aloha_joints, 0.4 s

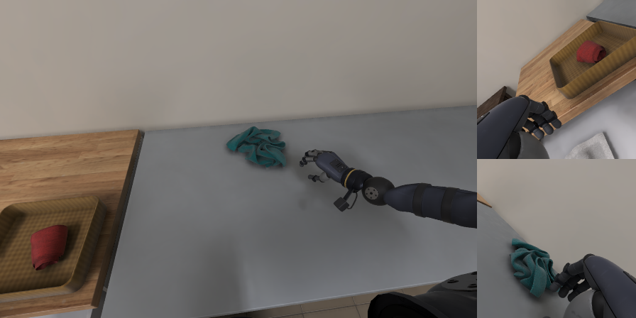R joints 15 77 -54 102 -89 -16 158, 518 -365 877, 53 19 -83, 78 28 56, 34, tips 15 23 124, 21 71 125, 4 72 125, -13 72 122, -28 74 109. L joints 102 139 -115 98 120 -45 -64, 197 628 924, 15 -1 -99, -99 7 -15, 50, tips 15 -14 124, 21 -79 125, 4 -79 126, -13 -80 122, -28 -82 109. Torso joints 743. Base. Head -15 48. Camera 126 -20 1453, 65 -17 -74, -26 -97 0
[1.773, 2.422, -2.002, 1.712, 2.098, -0.792, -1.110, 0.52, 0.015, -0.014, 0.124, 0.021, -0.079, 0.125, 0.004, -0.079, 0.126, -0.013, -0.080, 0.122, -0.028, -0.082, 0.109, 0.268, 1.343, -0.951, 1.773, -1.548, -0.278, 2.756, 0.35, 0.015, 0.023, 0.124, 0.021, 0.071, 0.125, 0.004, 0.072, 0.125, -0.013, 0.072, 0.122, -0.028, 0.074, 0.109, 0.743, 0.000, 0.000, 0.000, -0.260, 0.838]

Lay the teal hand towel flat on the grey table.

[1.751, 2.365, -1.930, 1.804, 2.106, -0.792, -1.027, 0.50, 0.015, -0.015, 0.124, 0.021, -0.079, 0.125, 0.004, -0.078, 0.125, -0.013, -0.079, 0.122, -0.028, -0.081, 0.109, 0.269, 1.343, -0.951, 1.773, -1.547, -0.277, 2.755, 0.36, 0.015, 0.023, 0.124, 0.021, 0.071, 0.125, 0.004, 0.072, 0.125, -0.013, 0.073, 0.122, -0.028, 0.074, 0.109, 0.743, 0.000, 0.000, 0.000, -0.260, 0.838]
